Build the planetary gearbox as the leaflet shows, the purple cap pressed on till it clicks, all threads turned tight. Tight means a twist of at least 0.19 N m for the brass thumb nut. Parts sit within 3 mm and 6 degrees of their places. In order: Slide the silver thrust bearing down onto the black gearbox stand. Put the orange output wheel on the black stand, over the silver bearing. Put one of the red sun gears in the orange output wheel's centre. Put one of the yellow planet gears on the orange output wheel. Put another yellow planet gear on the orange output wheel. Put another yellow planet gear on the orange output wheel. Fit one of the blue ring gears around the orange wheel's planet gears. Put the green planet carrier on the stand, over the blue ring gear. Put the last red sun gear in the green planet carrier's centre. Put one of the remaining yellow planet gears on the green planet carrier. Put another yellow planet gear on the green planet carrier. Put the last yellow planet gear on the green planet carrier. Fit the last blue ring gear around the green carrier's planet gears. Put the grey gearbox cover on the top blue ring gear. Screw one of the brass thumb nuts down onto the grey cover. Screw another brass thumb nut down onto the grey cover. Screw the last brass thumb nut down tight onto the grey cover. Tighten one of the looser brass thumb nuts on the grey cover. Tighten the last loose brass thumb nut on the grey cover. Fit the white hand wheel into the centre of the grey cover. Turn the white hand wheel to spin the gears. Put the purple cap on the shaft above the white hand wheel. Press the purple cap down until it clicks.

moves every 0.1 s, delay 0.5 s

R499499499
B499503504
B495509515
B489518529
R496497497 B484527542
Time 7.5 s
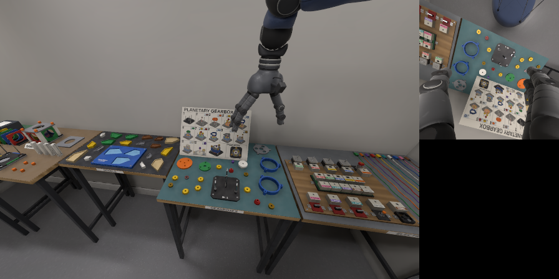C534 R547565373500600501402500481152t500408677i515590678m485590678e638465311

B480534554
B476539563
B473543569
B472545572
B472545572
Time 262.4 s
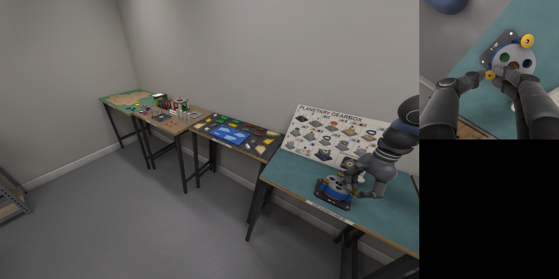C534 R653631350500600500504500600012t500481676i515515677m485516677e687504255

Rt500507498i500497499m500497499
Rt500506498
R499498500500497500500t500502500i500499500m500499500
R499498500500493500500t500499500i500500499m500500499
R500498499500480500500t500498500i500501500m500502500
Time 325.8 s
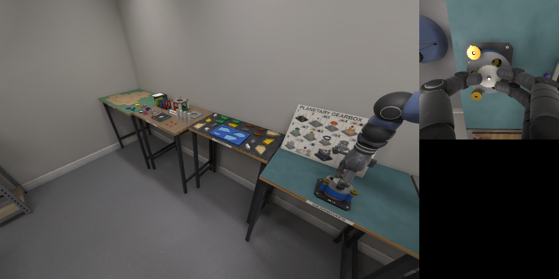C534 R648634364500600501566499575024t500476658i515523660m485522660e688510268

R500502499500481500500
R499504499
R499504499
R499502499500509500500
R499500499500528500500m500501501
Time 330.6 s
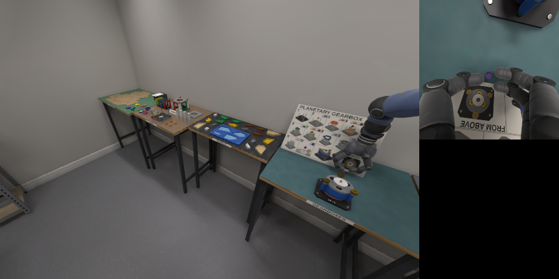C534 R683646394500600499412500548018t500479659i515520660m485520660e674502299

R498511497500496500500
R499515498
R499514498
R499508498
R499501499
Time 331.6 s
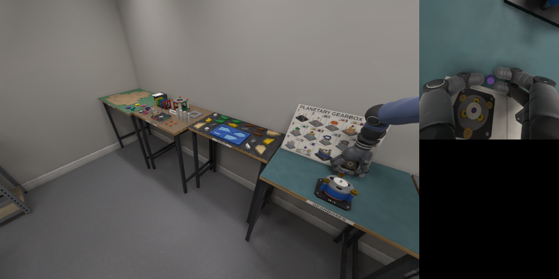C534 R684654395500600500408500538018t500479658i515520660m485519660e674506302

Rt500503500i500495500m500495500
Rt500503500i500495500
Rt500498500i500495500m500501500
Rt500497500i500495500
Rt500499500i500501500m500499500
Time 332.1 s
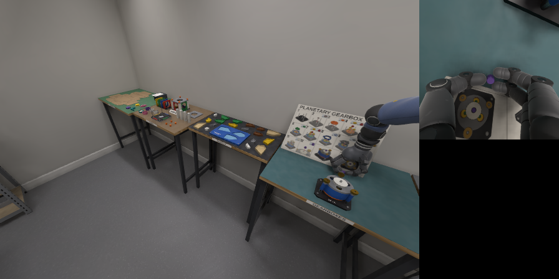C534 R684654395500600500408500538009t500484658i515516660m485516660e674506302

Rt500502500i500501500m500498500
hold
R499497499
R499495499
R497489497
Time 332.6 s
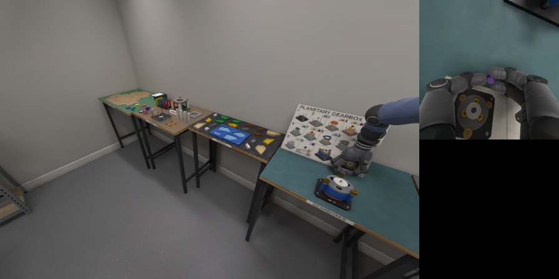C534 R684654395500600500408500538006t500483658i515509660m485515660e674506302

R493481493
R487473488
R482467483e498481484
R477464479e497477481
R474461477
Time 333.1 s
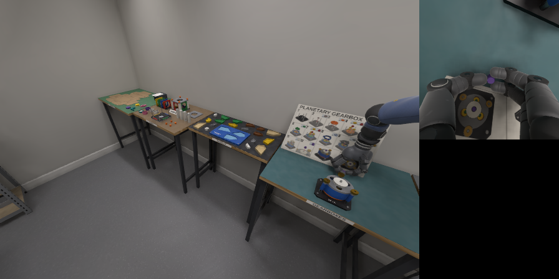C534 R684653395500600500408500538005t500485658i515511660m485514660e674506301

R471464474
R467472470
R465482468
R463491466e500491481
R465496469
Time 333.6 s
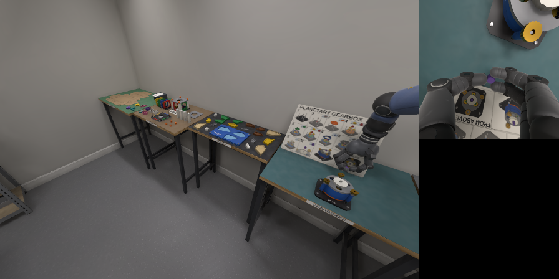C534 R675638387500600501408500538005t500485658i515511660m485514660e674496291

R469497473
R477502479
R485508486
R492509493
hold
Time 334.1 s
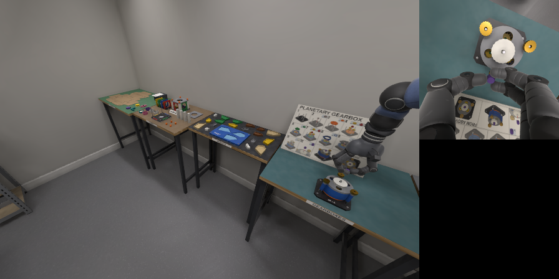C534 R657628370500600501408500539005t500485658i515511660m485514660e673485277

hold
hold
hold
hold
hold
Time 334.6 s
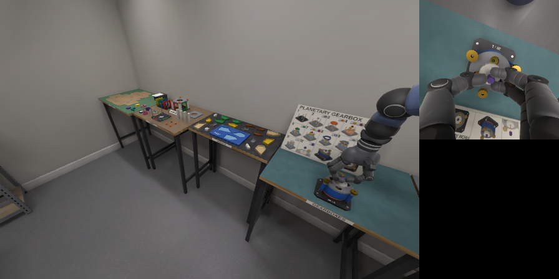C534 R649631363500600500408500538005t500485658i515511660m485514660e674485273

R500499499
hold
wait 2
R500500499
R500501500500500499500
R500502500
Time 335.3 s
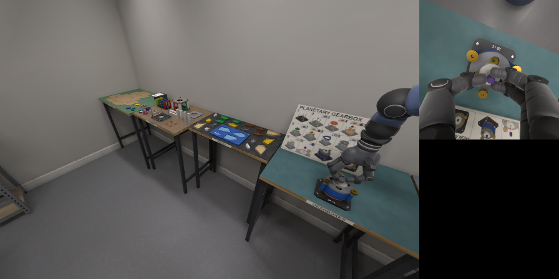C534 R649631363500600500408500538005t500485658i515511660m485514660e674486273

R500502499
R500503498
R499503498
Ri500499500m500498499
hold
hold
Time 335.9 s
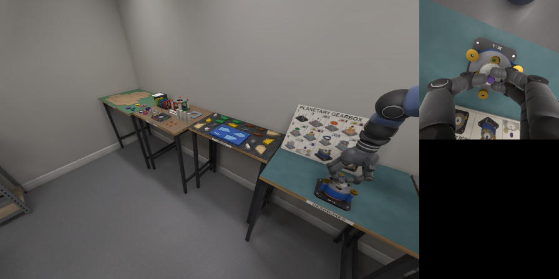C534 R649632363500600500408500538005t500485658i515511660m485514660e674486274

Rm500499500
Ri500501500m500501500
Rt500498500i500502500m500502500
Rt500497500i500504500m500503500
Rt500495500i500505500m500504500
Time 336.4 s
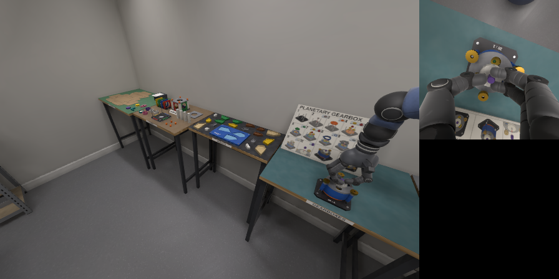C534 R649633363500600500408500538004t500485658i515511660m485513660e675487274

Rm500504500
Ri500505500m500502500
hold
hold
hold
R499496499
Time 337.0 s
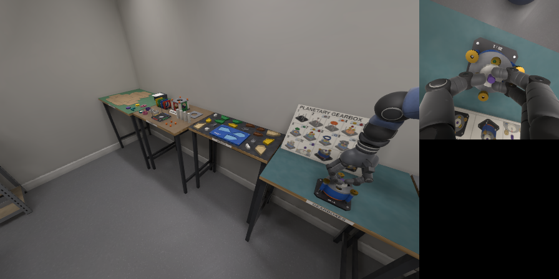C534 R649633363500600500408500538010t500482658i515514660m485516660e675487274

R499493499
R497489500
R493487503
R492489503e497497503
Re499499502
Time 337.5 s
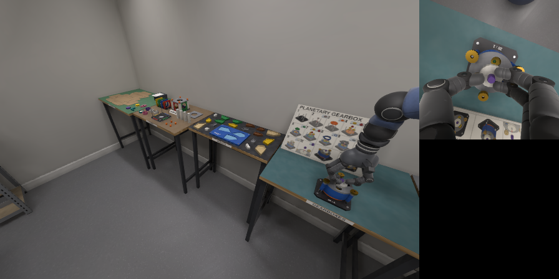C534 R649633363500600500408500538016t500480658i515519660m485518660e675487274

hold
hold
hold
Rt500506500i500495500m500495500
hold
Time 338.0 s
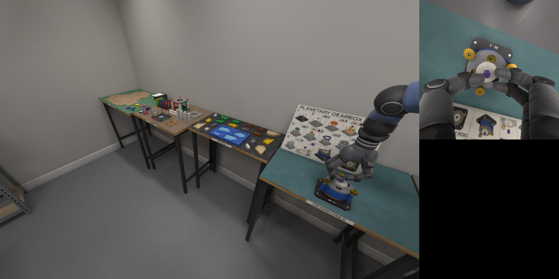C534 R647628364501600500408500538016t500480658i515519660m485518660e673484274

Ri500495500m500495500
Rt500504500i500495500m500495500
Ri500495500m500495500
Rt500503500i500495500m500495500
Rt500504500i500495500m500495500
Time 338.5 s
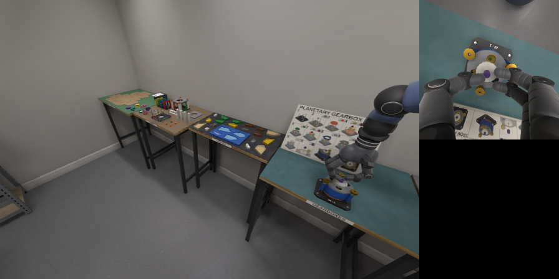C534 R647629364500600500408500538011t500483658i515517660m485516660e673484274

Rt500504500
R499500499t500502499i500498499m500498499
R499504499t500509494i500492495m500492495
R499507499t500517488i500485491m500485491
R500508499t500521484i500481488m500482488
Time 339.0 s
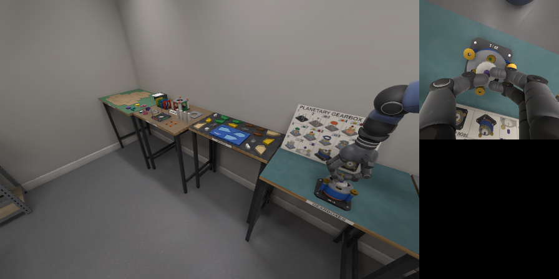C534 R647629364500600500408500538000t500488659i515509660m485509660e673484274

R499507499t500513491i500488493m500488493
R499510499
R499513499t500514491i500487492m500487492
R499518499t500515490i500487491m500487491
R499519499500500501500t500514491i500488492m500488492
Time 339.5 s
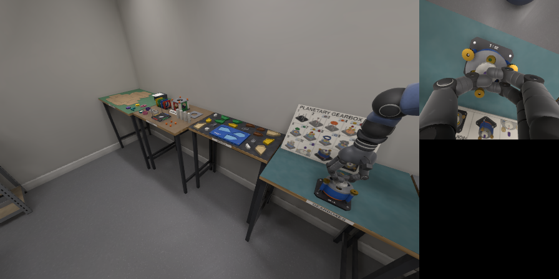C534 R647631364500600500408500538000t500495655i515503658m485503658e674486275

R498519499
R498518499t500513493i500490494m500490494
Rt500512494i500490495m500490495
Ri500491496m500491496
Rt500511494
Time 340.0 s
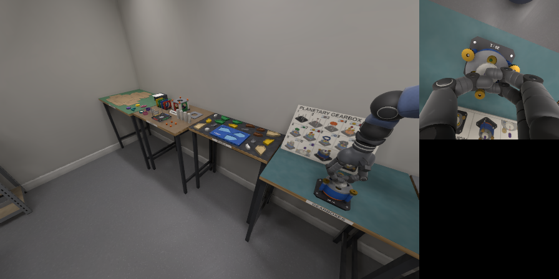C534 R648633365501600500408501538000t500496651i515502655m485502655e675488277

Ri500492496m500492496
R498512499t500507497i500497499m500497499
R498504499t500490505i500514506m500514506e501502501
R498496499t500470509i500531509m500531509e499497498
R498487499t500464510i500537509m500537509
R499478499t500463510i500529505m500529505
R498471498t500481504
R498467498t500496500i500504500m500504500
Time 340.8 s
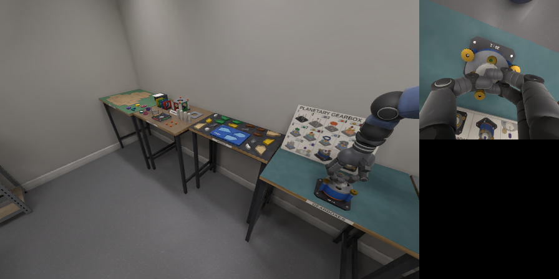C534 R648633365501600500408501538000t500495649i515502653m485502652e676488277

R499466499t500504499
R499467499t500506500i500498500m500498500e490484491
R499469500e490484492
R499476500t500503500i500498500m500498500
R499489499
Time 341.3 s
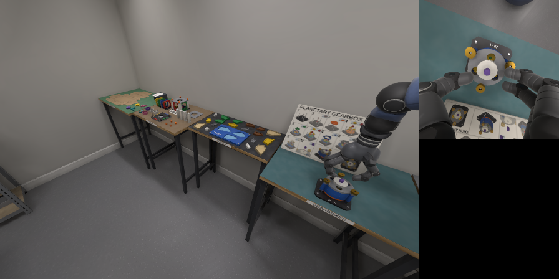C534 R647625364500600500408500538060t500456661i515539662m485539662e672482272

R500497499
Rt500501500i500499500m500499500
Ri500499500m500499500
Rt500501500i500498500m500498500
hold
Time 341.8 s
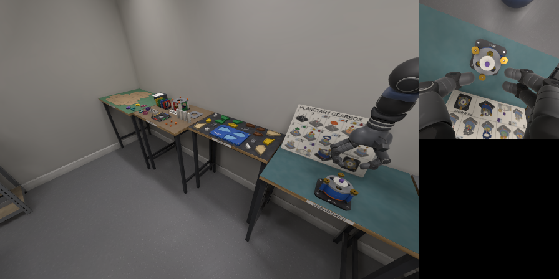C534 R647609364500600500408500538054t500461660i515538662m485538662e667473266

hold
hold
hold
hold
hold
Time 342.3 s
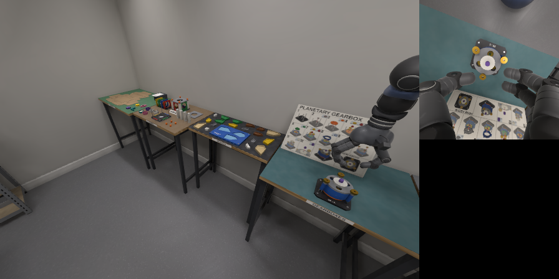C534 R647608364500600500408500538051t500462660i515536662m485537662e667473266

hold
hold
hold
hold
hold
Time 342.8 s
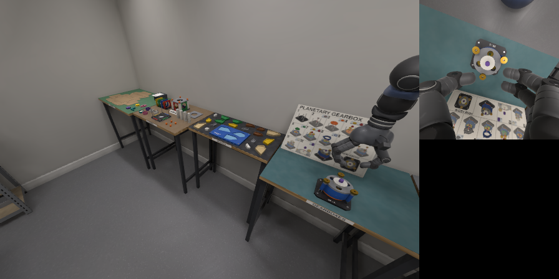C534 R647608364500600500408500538050t500463660i515535662m485535662e667473266

done
